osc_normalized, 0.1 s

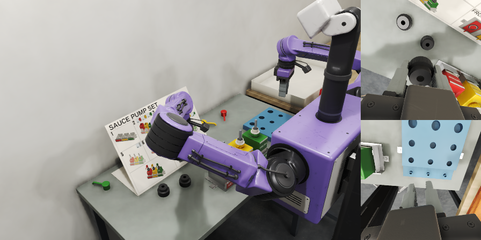R 385 -350 221, 0 0 -100, 26 -97 0, 20. L 464 189 166, 0 1 -100, 28 -96 0, 45. Base. Camera -245 817 925, 63 -56 -54, -69 -72 -7

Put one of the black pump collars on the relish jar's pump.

[0.000, 0.000, 0.000, 0.000, 0.000, 0.000, 0.58, -0.032, -0.135, 0.055, -0.006, 0.001, 0.045, 0.17, 0.000, 0.000, 0.000]
